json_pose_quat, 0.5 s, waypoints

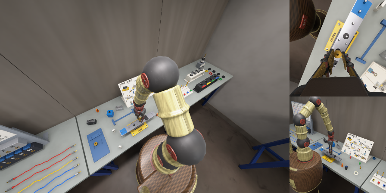R 396 -38 986, 0 0 -100, 87 50 0, 28. Base. Camera 39 149 1820, 52 -35 -78, -55 -84 0
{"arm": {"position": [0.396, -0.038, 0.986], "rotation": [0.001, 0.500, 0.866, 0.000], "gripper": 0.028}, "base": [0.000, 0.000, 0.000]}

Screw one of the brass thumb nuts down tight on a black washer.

{"arm": {"position": [0.397, -0.038, 0.975], "rotation": [0.001, 0.500, 0.866, 0.001], "gripper": 0.023}}
